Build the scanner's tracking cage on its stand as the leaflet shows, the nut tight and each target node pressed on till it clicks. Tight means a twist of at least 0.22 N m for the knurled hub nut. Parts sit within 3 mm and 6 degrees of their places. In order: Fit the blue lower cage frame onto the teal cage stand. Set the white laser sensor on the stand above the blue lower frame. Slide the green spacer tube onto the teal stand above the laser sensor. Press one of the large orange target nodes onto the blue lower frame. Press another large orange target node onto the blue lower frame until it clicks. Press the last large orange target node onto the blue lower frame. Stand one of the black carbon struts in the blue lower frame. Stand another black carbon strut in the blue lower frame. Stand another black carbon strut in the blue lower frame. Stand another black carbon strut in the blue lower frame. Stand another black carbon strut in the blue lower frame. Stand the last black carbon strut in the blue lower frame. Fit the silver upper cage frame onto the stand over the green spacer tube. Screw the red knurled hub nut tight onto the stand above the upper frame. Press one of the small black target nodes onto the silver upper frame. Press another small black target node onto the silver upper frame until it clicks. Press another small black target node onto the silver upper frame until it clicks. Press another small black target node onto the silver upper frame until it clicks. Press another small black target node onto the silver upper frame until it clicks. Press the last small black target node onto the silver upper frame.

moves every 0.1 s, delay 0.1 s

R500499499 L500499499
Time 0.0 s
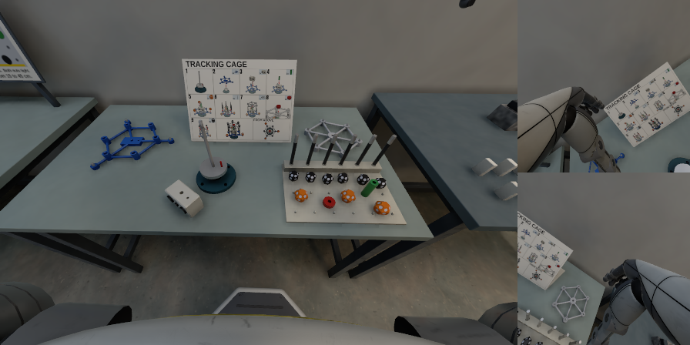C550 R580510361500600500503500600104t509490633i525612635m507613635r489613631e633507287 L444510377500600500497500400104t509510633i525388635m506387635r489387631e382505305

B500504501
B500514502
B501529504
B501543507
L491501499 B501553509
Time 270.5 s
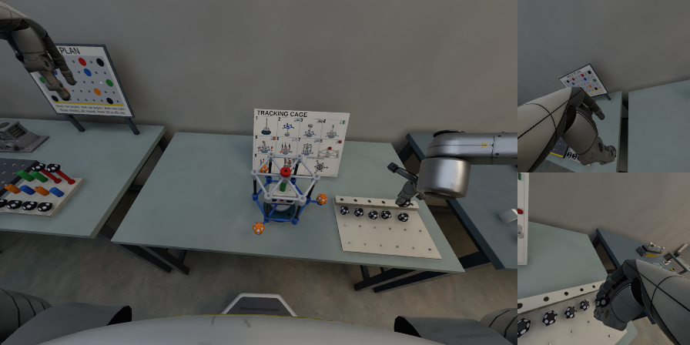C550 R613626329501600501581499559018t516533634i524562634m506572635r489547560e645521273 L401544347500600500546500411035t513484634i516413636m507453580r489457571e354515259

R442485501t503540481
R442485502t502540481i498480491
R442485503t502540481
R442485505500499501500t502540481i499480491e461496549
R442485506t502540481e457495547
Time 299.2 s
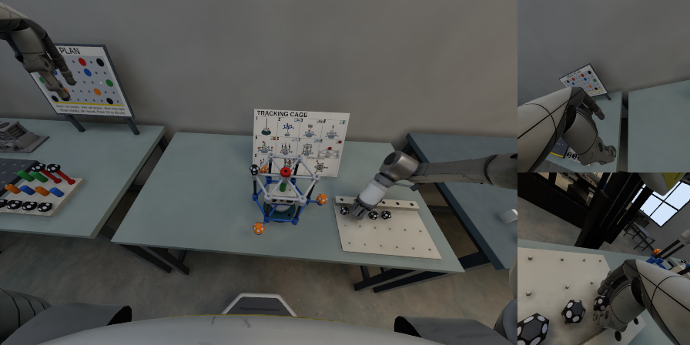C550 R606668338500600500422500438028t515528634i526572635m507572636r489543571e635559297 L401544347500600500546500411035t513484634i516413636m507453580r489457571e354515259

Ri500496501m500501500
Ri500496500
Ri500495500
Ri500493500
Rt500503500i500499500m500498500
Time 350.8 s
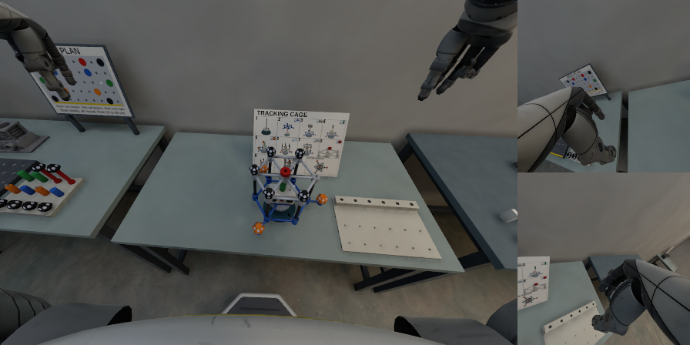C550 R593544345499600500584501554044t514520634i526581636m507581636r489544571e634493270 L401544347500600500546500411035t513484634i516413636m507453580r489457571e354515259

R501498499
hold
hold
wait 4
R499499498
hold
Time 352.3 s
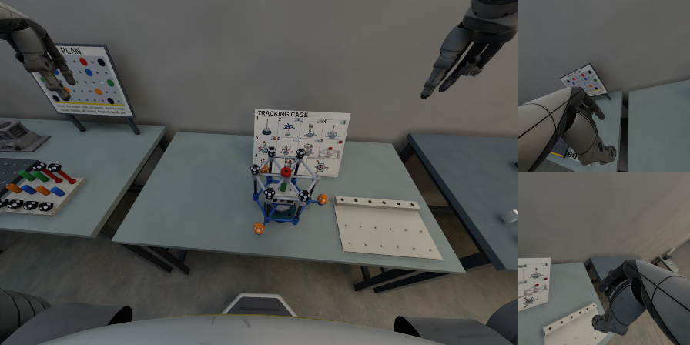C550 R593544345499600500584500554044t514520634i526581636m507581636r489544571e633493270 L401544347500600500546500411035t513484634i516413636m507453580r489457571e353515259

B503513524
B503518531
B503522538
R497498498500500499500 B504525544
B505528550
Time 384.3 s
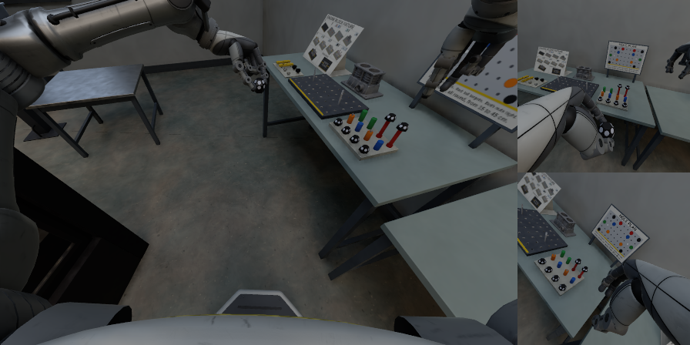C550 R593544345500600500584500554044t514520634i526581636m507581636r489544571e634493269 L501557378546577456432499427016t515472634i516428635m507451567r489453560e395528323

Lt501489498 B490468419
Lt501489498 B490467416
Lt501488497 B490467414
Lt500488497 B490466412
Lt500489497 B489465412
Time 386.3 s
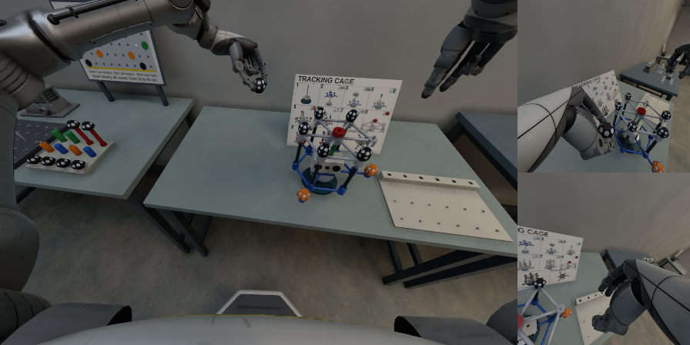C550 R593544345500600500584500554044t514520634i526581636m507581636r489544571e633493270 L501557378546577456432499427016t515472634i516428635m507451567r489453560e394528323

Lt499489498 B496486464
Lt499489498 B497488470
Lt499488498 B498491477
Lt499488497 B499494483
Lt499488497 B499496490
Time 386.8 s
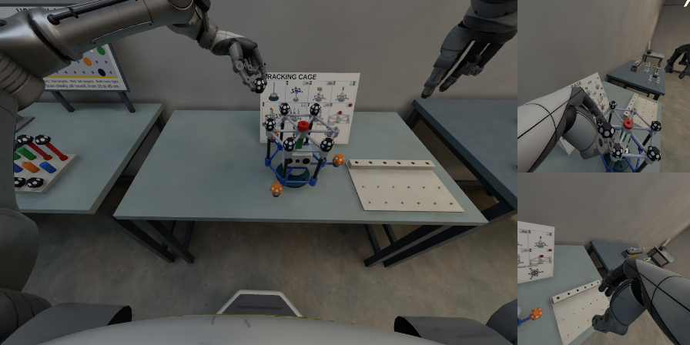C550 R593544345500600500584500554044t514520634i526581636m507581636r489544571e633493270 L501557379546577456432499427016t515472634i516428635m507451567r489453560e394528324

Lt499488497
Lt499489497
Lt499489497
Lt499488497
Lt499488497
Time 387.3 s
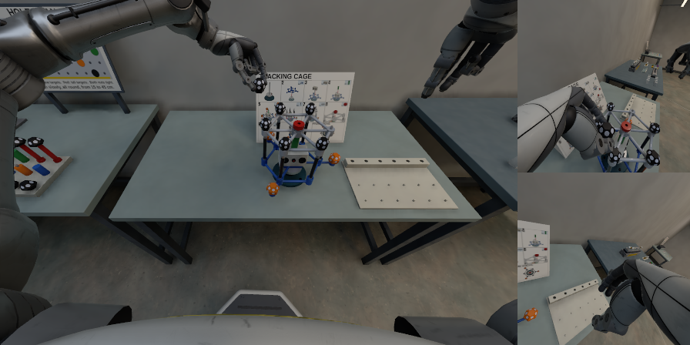C550 R593544345500600500584500554044t514520634i526581636m507581636r489544571e634493270 L501557379546577456432499427016t515472634i516428635m507451567r489453560e395528323

Lt499488497
Lt499488497
Lt499488497
Lt499488497
Lt499488497
Lt499488497
L505501498t499488497
L513502497t499488497
L525505495t499488497
L535508494t498488497
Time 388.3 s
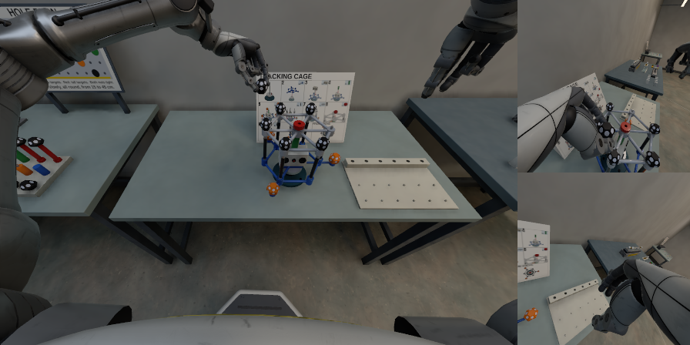C550 R593544345500600500584500554044t514520634i526581636m507581636r489544571e634493270 L505557378546577456432499427016t515472634i516428635m507451567r489453560e398528325

L544511493501500499500t498488497e528500514
L548511493t498488497
L549511493501499499500t498488497
L549512492t498488497
L547512492501499499500t498488497
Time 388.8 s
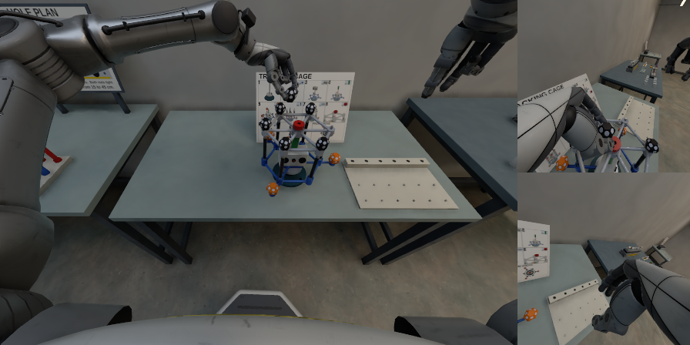C550 R593544345500600500584500554044t514520634i526581636m507581636r489544571e633493270 L528563375547577456432500427016t515472634i516428635m507451567r489453560e413528332

L546512493501499498500t498488497e536501510
L543514494t498488497
L540515494t498488497
L535517494501499499500t498488497
L528518495t498488497
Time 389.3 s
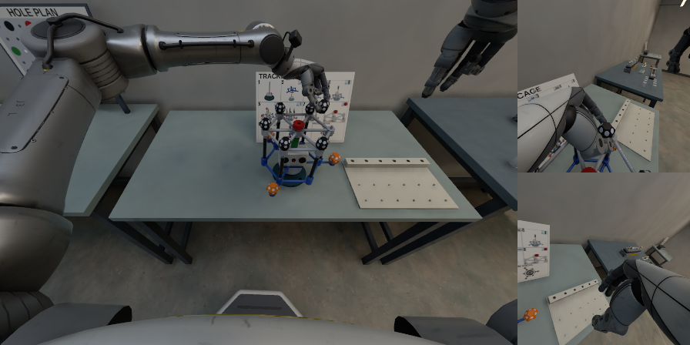C550 R593543345500600500584500554044t514520634i526581636m507581636r489544571e633493270 L552571372548576456432501427016t515472634i516428635m507451567r489453560e431530336

L518516497t498488497
L508512498t498488497
L502508499t498488497
L500504498t498488497
Lt498488497
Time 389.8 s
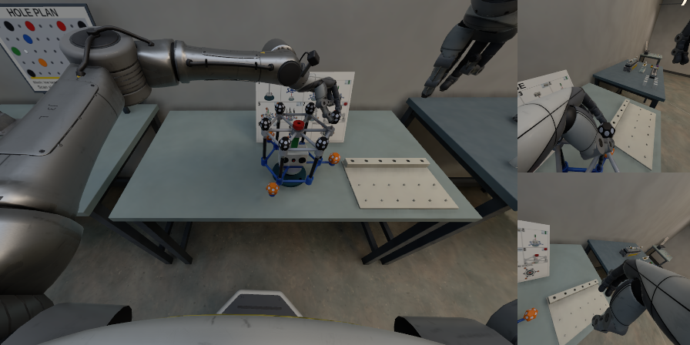C550 R592543345500600500584500554044t514520634i526581636m507581636r489544571e633493270 L559578371549576457432502426016t515472634i516428635m507451567r489453560e436533337

Lt498488497
Lt498488497
L498499499t497488497
Lt497488497
Lt497488497
Lt497488497
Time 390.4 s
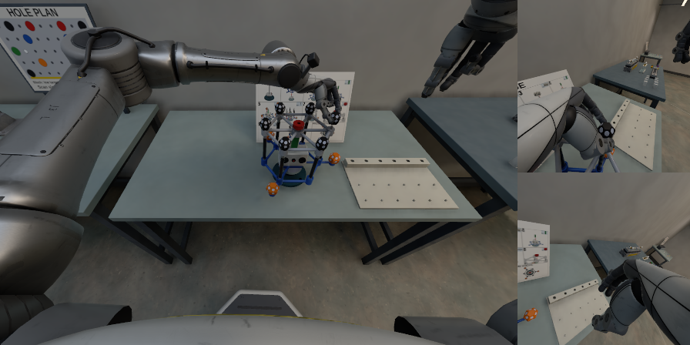C550 R593543345500600500584500554044t514520634i526581636m507581636r489544571e633493270 L559578371549576457432502426016t515472634i516428635m507451567r489453560e435533337

L498498498t497488497e501499500
Lt497488497e501499500
L498499498t497488497
Lt497488497
Lt497488497
L499500498t497488497
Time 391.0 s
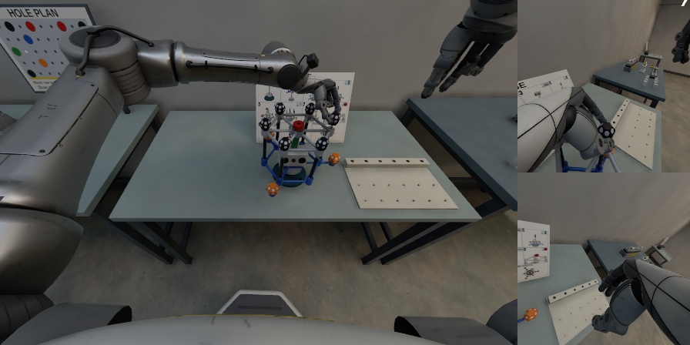C550 R593544345500600500584500554044t514520634i526581636m507581636r489544571e633493270 L558578371549576457432502426016t515472634i516428635m507451567r489453560e435532337

L499502498t497488497
L499505497t497488497
L500506498t497488497
L500506498t497488497
L499505499t497488497
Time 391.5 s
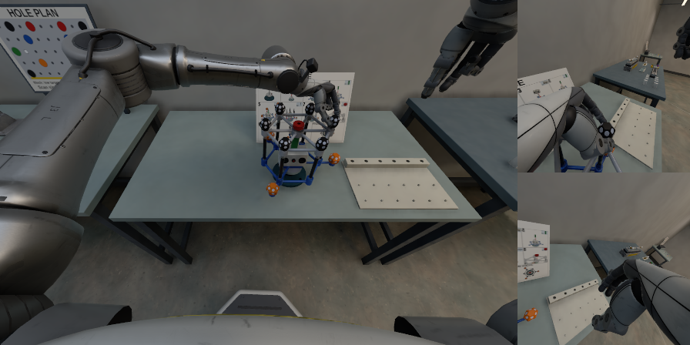C550 R593544345500600500584500554044t514520634i526581636m507581636r489544571e633493270 L559581371549576457432502426016t515472634i516428635m507451567r489453560e435534337

L498504498t497488497
L498503498t497488497
Lt497488497
Lt496489497
L499500498t496489497
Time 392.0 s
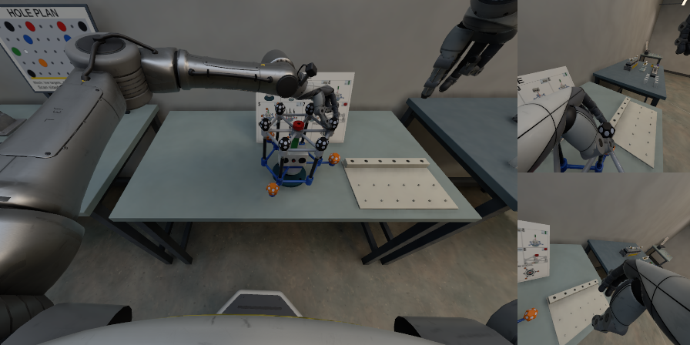C550 R593544345500600500584500554044t514520634i526581636m507581636r489544571e633493270 L558583371549576457432502426016t515472634i516428635m507451567r489453560e435534338

Lt496489497
Lt496489497
Lt498493499i501507499
Lt499499500i500501500
Lt500501500i500499500
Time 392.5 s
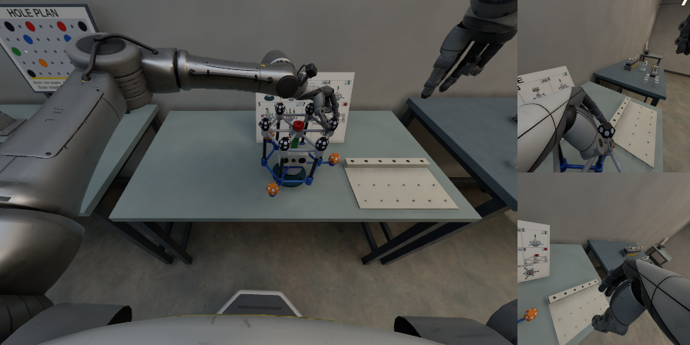C550 R593544345500600500584500554044t514520634i526581636m507581636r489544571e633493270 L559583371549576457432502426017t515473634i516427636m507451567r489453560e435534338

hold
Lt500501500
Lt500501500i500499500
L499499499t499504500i500496500
Lt499506500i500492500m500501505r500502504
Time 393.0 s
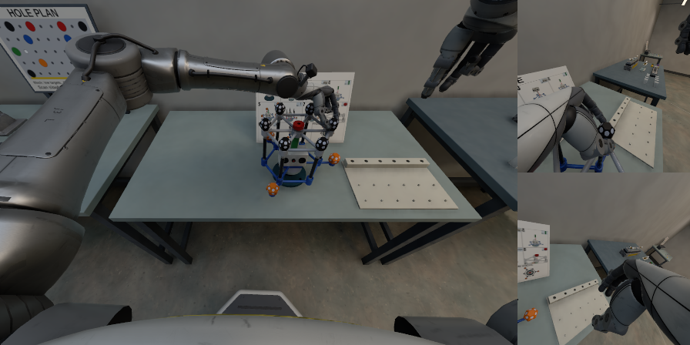C550 R593544345500600500584500554044t514520634i526581636m507581636r489544571e633493270 L559583371549576457432502426021t514475634i516424636m507451567r489453560e435535338

Li500494500m500501506r500501505
Lm500500506r500501506
Lm500500506r500501506
Lm500500506
L499498498502501501500m500501505r500502504
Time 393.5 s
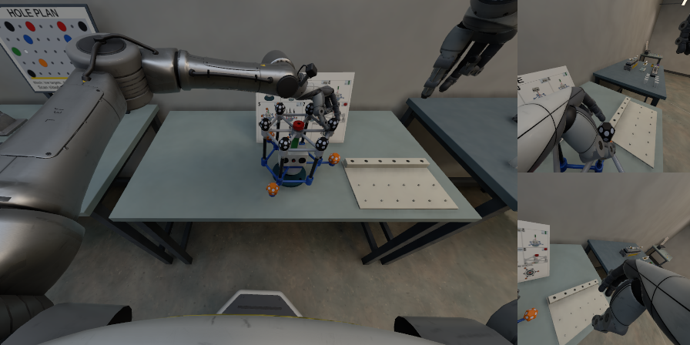C550 R593544345500600500584500554044t514520634i526581636m507581636r489544571e633493270 L559583371549576457432502426028t514480634i516419636m507452577r489455569e435535338

L499498498504503504500
L500498498507505508500
L502497498511506511500
L503496497514507513500
L503496496515508514500e521478496
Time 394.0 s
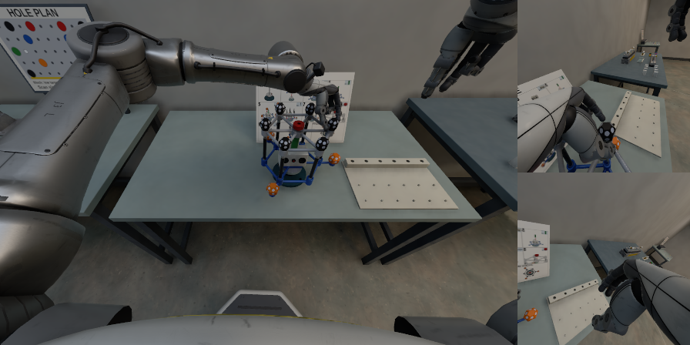C550 R593544345500600500584500554044t514520634i526581636m507581636r489544571e633493270 L559583371533588466426502433028t514480634i516418636m507453580r489457571e441529337

L502496496515509513500e521478495
L501497496515509513500e520481495
L501498497515508512500e519484495
L501498497516508511500
L501498496515507510500
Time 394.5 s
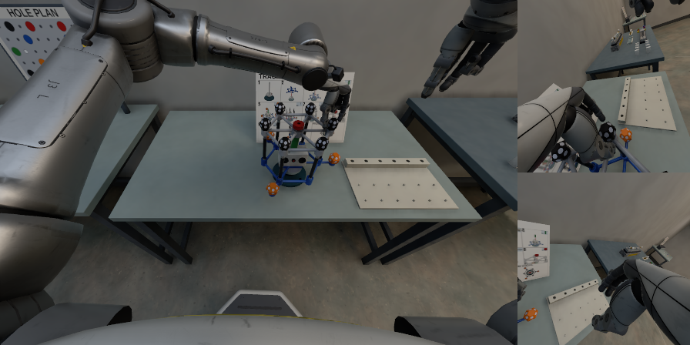C550 R592543345500600500584500554044t514520634i526581636m507581636r489544571e633493270 L559582371509599488416501445028t514480634i516418636m507453580r489457571e450518334

L501498496511506507500
L500498497507504505500
hold
L499499499502500501500
L499500499501500500500
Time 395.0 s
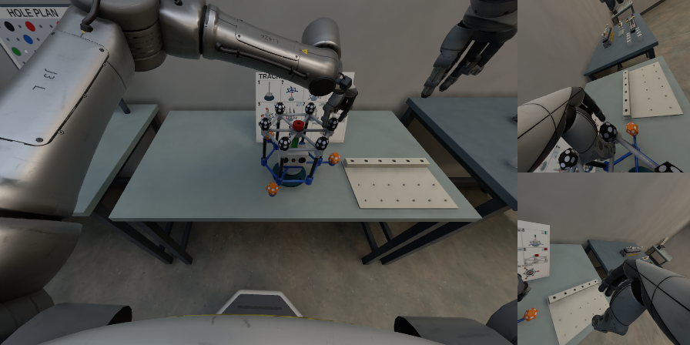C550 R592543345500600500584500554044t514520634i526581636m507581636r489544571e633493270 L559582371500600500413500451028t514480634i516418636m507453580r489457571e453514333

hold
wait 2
Lt500497500i500503500
Lt501495500i500506500
Li500506500
Lt501496500i500506500
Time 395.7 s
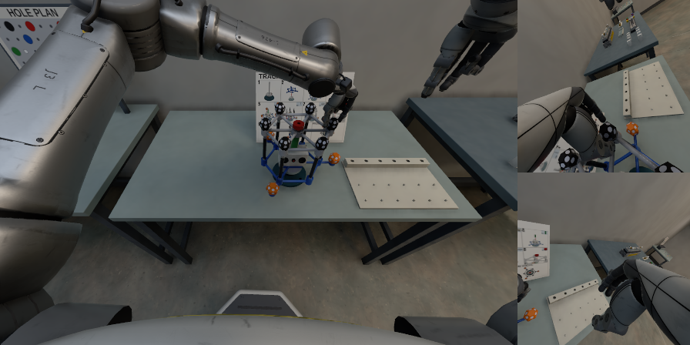C550 R592543345500600500584500554044t514520634i526581636m507581636r489544571e633493270 L559582370500600500413500451021t514476634i516423636m507453580r489457571e453514333

Lt501496500i500506500
Li500506500
Lt500496500i500506500
Lt500496499i501506498
Lt502478494i504522492m500500498r500499498
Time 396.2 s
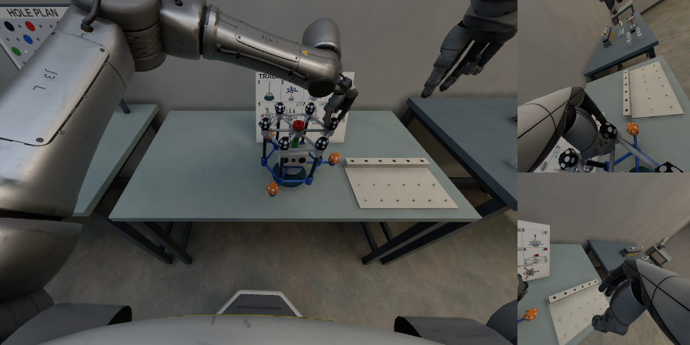C550 R592543345500600500584500554044t514520634i526581636m507581636r489544571e633493270 L559582371500600500413500451016t515473634i516429636m507453580r489457571e453514333

Lt504462485i507536483m500500496r500500497
Lt506456480i508541478r500500497
L499501498t505457480m500500497r500500497
L499504498t505456480i508542478m500500497r500500497
L499505498t505457480m500500497r500500497
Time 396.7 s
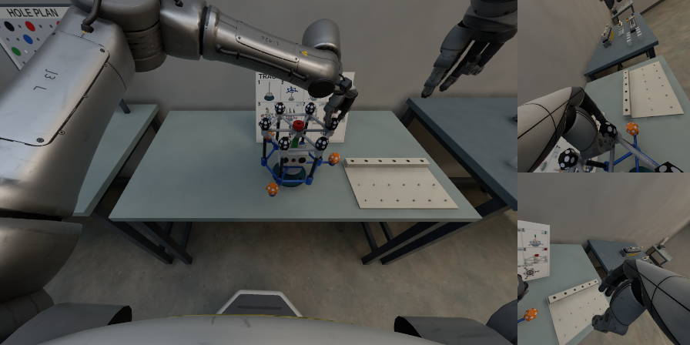C550 R592543345500600500584500554044t514520634i526581636m507581636r489544571e633493270 L559583371500600501413501451012t515470634i517430635m507453575r489456566e453515333

L499507498t505458480m500500497r500499497
L499509499t505458480i508543477m500500497r500499497
L500510499t505459481m500500497r500499497
L500511499t505459481i508544477m500500497
Lt505458480m500499497r500499498
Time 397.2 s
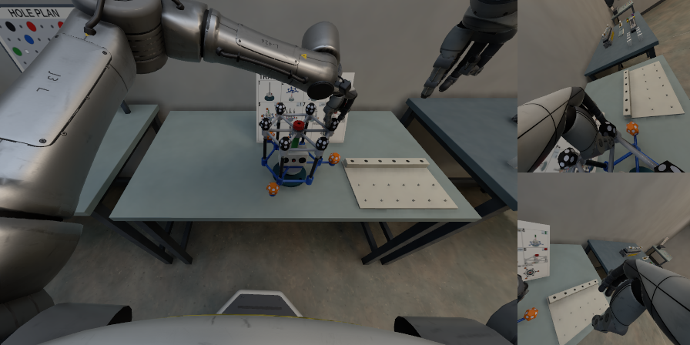C550 R593543345500600500584500554044t514520634i526581636m507581636r489544571e634493271 L560583371501600501413501451012t515470633i517430635m507453570r489455562e453516334

Lt505458481
Lt505458481r500498499
Lt505458481
Lt505458481
L500509498t503473491i505528490
L500506498t500495499i500505499r500501500
L500503498t500501500i499500500
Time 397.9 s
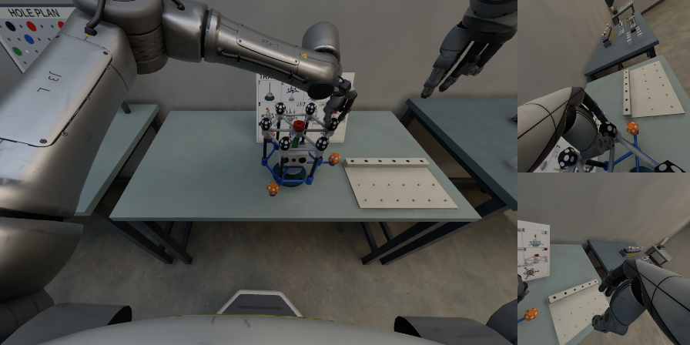C550 R593543345500600500584500554044t514520634i526581636m507581636r489544571e634493271 L559583371500600501413501450014t515470633i521429636m507452568r489453560e453515334

L500500498i496500499
L499498498t500499500i499499500
L498496498t500499500
Lt500502499i499496500
Lt499506500i499492500m500501505r500501504
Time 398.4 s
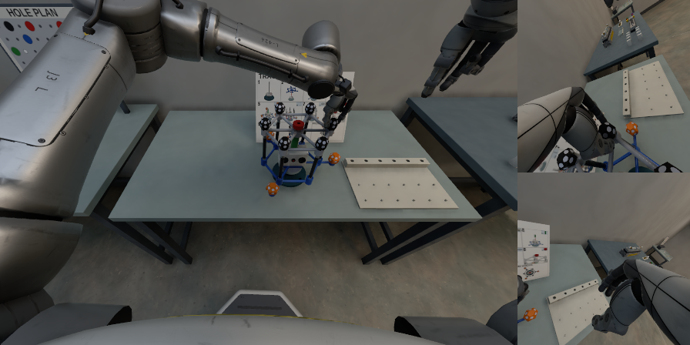C550 R592543345500600500584500554044t514520634i526581636m507581636r489544571e633493270 L559583370500600500413500451018t515474634i517427635m507452568r489454560e453515333

Lt499507500i500492500m499501506r500503507
Lt499504500i500496500m499500506r500502508
Lt500501500i500499500m500500507r500501506
L498496499t500502500i500498500m500500506r500500504
L497488498t499505500i500494500
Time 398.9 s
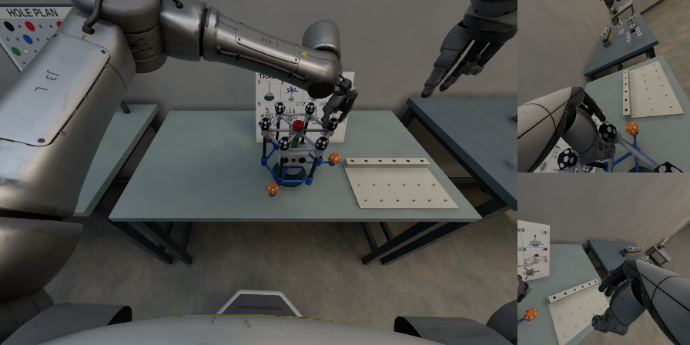C550 R592543345500600500584500554044t514520634i526581636m507581636r489544571e633493270 L559582370500600500413500451027t514480634i516419635m507453578r489457570e452515333

L493479497500499500500t499508500i500491500e496487496
L483470494500498500500t499510500i500490500
L471466492500496500500t498511500i500490500
L459468489500494500500t498511500i500489500
L452472488500493500500t498511500i500489500e458478488
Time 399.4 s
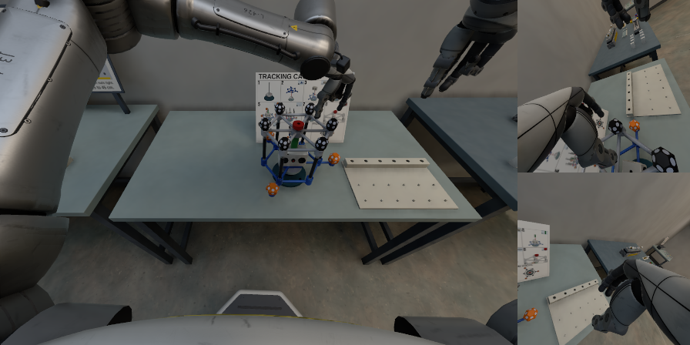C550 R592544345500600500584500554044t514520634i526581636m507581636r489544571e633493270 L548569368500600501416501446050t511495634i516404636m507453580r489457571e441505330

L448477487499493500500t498510500i500489500e455480486
L448481486499493501500t498510500i500490499e455483484
L447483486499493501500t499509499i500492498e455486483
L447484485499493501500i500496499e455488480
L446485486499493501500e454490478
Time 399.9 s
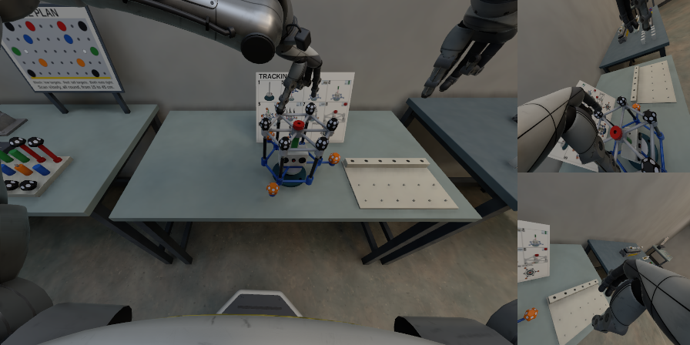C550 R593544345500600500584500554044t514520634i526581636m507581636r489544571e633493270 L522559361501600501423501436073t509510633i516388634m507453580r489457571e417496321

L445486486499492501500e455493476
L445486486500492501500e456494473
L448486486500493501500e459495472
L455488487499494501500e465497474
L463490490499495501500e473499479
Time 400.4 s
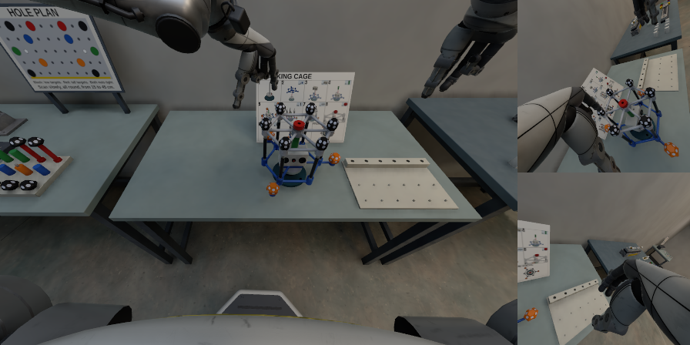C550 R593544345500600500584500554044t514520634i526581636m507581636r489544571e634493270 L497552355501600501432501426074t509511633i516388634m507453580r489457571e394493307

L475493493499497501500e483500486
L485495496499498501500e491500492
L492498497e496500497
Le499500499
hold
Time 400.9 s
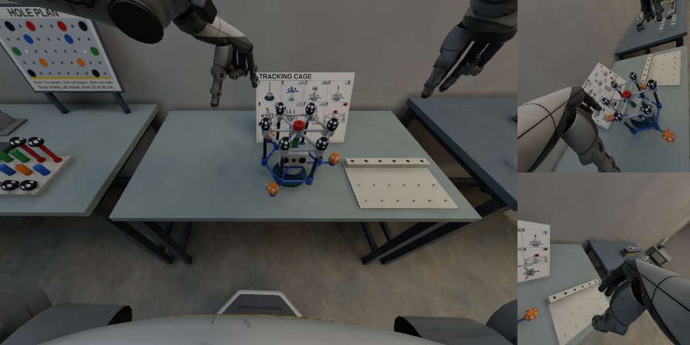C550 R593544345500600500584500554044t514520634i526581636m507581636r489544571e633493270 L489550353500600500435500424074t509511633i516388634m507453580r489457571e389493302

hold
L499499499
hold
hold
hold
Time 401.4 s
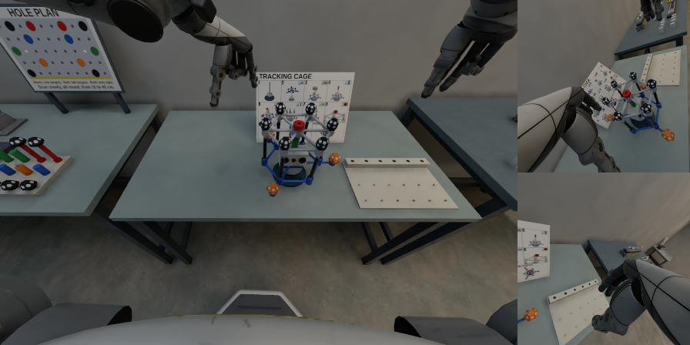C550 R593543345500600500584500554044t514520634i526581636m507581636r489544571e633493270 L489550353500600500435500424074t509511633i516388634m507453580r489457571e389492302

hold
hold
hold
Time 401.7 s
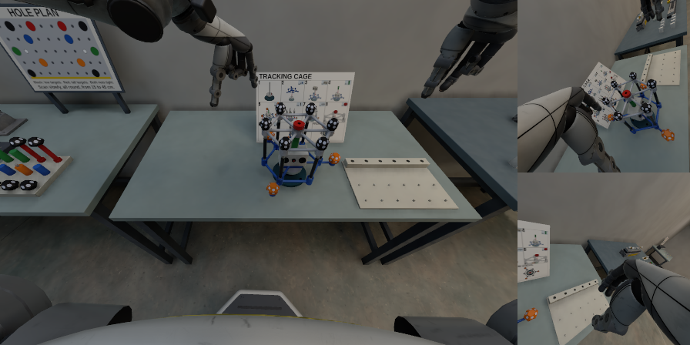C550 R593543345500600500584500554044t514520634i526581636m507581636r489544571e633493270 L489550353500600500435500424074t509511633i516388634m507453580r489457571e389492302

hold
hold
hold
hold
hold
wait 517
done
